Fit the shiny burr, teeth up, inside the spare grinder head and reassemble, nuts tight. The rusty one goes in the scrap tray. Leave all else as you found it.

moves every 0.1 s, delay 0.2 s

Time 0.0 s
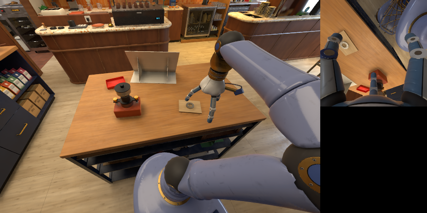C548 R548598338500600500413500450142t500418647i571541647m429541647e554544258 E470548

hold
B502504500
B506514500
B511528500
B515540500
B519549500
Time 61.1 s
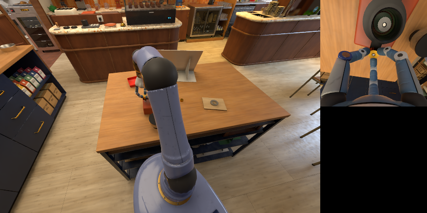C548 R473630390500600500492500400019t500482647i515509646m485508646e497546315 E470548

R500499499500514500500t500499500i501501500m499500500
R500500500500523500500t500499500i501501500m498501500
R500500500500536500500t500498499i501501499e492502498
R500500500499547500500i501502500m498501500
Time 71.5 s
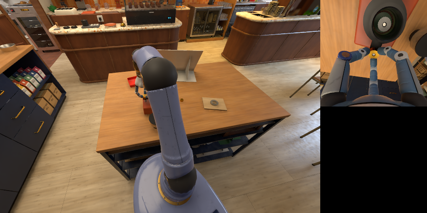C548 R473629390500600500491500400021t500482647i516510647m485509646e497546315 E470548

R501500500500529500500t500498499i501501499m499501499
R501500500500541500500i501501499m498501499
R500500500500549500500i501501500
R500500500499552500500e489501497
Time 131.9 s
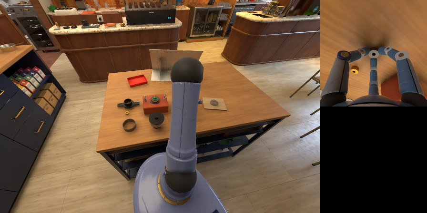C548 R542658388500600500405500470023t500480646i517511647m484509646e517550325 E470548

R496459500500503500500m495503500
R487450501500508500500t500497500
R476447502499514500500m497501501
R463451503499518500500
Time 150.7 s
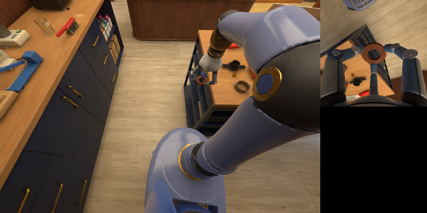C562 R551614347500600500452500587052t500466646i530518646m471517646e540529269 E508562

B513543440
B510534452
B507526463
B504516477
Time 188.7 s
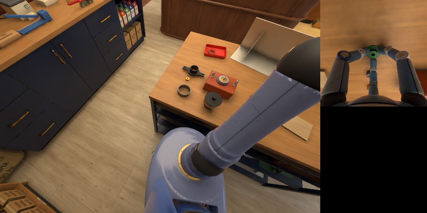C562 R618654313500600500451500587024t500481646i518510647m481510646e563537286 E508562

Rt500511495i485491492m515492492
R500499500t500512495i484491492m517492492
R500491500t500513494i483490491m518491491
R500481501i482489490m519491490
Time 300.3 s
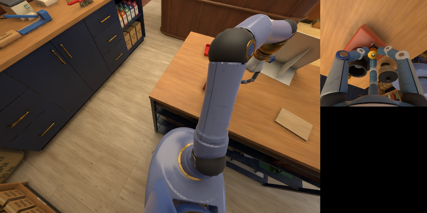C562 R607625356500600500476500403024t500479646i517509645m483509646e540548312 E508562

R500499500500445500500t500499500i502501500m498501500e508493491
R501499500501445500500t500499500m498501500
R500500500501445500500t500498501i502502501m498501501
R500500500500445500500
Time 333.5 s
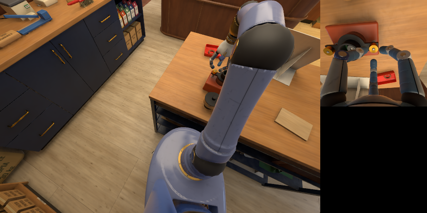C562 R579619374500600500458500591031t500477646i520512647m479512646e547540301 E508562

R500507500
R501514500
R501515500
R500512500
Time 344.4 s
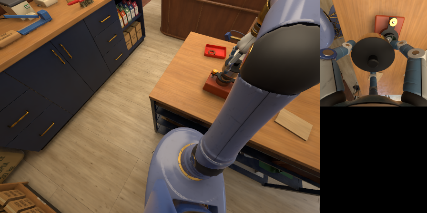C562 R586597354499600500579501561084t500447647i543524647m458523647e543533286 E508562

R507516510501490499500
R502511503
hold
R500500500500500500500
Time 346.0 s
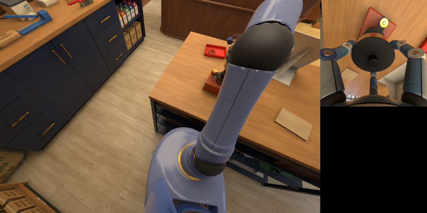C562 R593605365500600500553500585084t500447647i543523647m459523646e546540300 E508562

R500503500
R500503500
R500503500
R500503499
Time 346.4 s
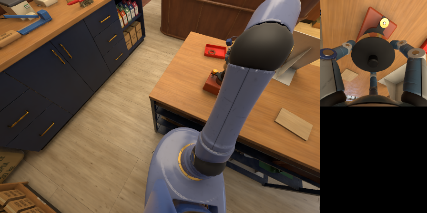C562 R593607365500600500553500585084t500447647i543523647m459523646e546540300 E508562

R500499500
R500499500i481492497m516492497
hold
hold
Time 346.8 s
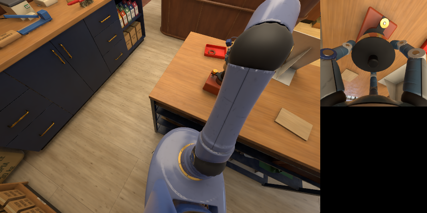C562 R593607365500600500553500585084t500447646i544524646m459523646e546540300 E508562

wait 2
R500499499t500508500i484493498m515493498
Rt500503500i493497500m506497500
R500498500t500499500i501500500m499500500
R500496500t500499500i501501500m499501500
R500488500t500498500i501501500m499501500
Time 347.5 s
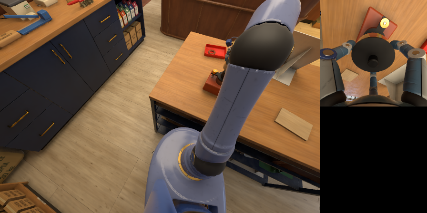C562 R593607365500600500553500585085t500447647i544524647m458523647e546540300 E508562

R500479500t500498500i502501500m499501500
R500472500t500496500i504502500m496502500
R499468499t500491500i509506500m489507500
R496466493t500487500i512508500m486509500
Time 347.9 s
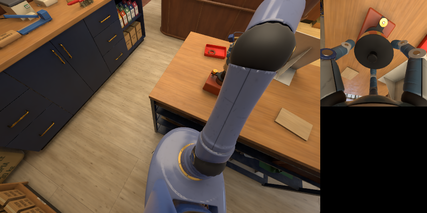C562 R593599365500600500553500585091t500444647i546526647m456525647e546539299 E508562

R492467484t500490500i510507500m488508500
R484472467t500495500
R477479453
R477487454
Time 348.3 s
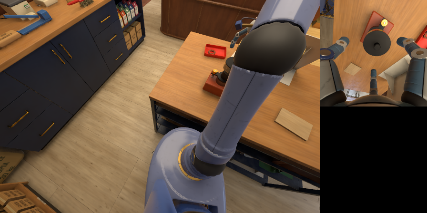C562 R591587360500600500554500584118t500432647i557533647m443533647e546537295 E508562

R482494464
R491499482
R497500494
hold
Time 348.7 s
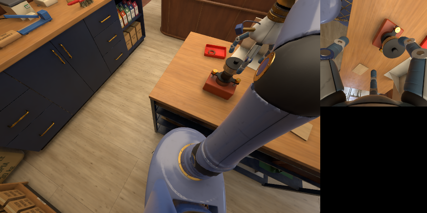C562 R582582343500600501553499585120t500432647i558534647m441534647e543530274 E508562

R500500500
hold
hold
hold
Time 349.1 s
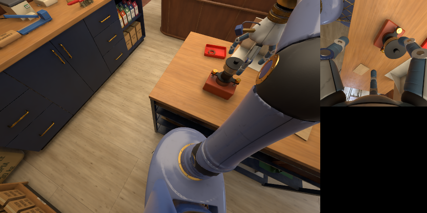C562 R582582343500600500553500584120t500432647i558534647m441534647e543529272 E508562

hold
hold
hold
hold
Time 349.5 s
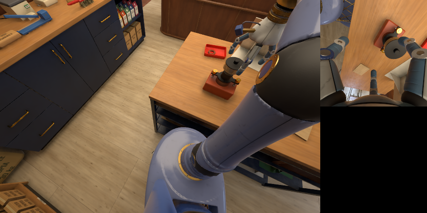C562 R582582343500600500553500584120t500432647i558534647m441534647e543529273 E508562

hold
hold
hold
hold
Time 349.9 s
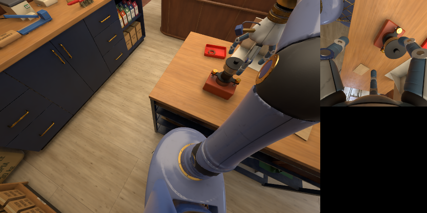C562 R582582343500600500553500584120t500432647i558534647m441534647e543529273 E508562

done
